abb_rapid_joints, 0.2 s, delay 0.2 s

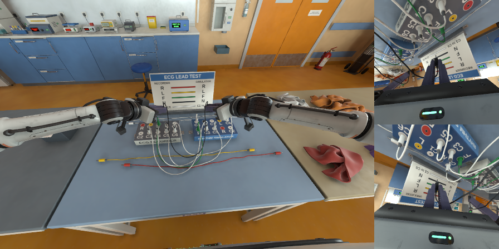R joints 78 53 -92 107 38 -34 47, 627 -145 158, 74 40 -54, -51 86 -7, 11. L joints 82 44 -95 104 40 -34 46, 626 76 161, 70 -47 -55, 60 80 8, 11. Torso joints 366. Base. Head -4 46. Camera 151 -6 536, 70 -5 -72, -7 -100 0
T_ROB_R: MoveAbsJ [78.4,53.2,-92.3,106.7,37.9,-33.8,47.0], vmax, fine, tool0;
T_ROB_R: g_MoveTo 10.9;
T_ROB_L: MoveAbsJ [81.7,44.3,-95.4,103.6,39.7,-33.9,46.0], vmax, fine, tool0;
T_ROB_L: g_MoveTo 11.2;
Set_torso [365.8];
Set_base [0.0,0.0,0.0];
Set_head [-4.2,45.8];

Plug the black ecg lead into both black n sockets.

T_ROB_R: MoveAbsJ [79.1,52.4,-93.2,105.3,40.4,-33.6,45.5], vmax, fine, tool0;
T_ROB_R: g_MoveTo 0.5;
T_ROB_L: MoveAbsJ [82.3,43.7,-96.3,102.1,42.2,-33.3,44.7], vmax, fine, tool0;
T_ROB_L: g_MoveTo 0.1;
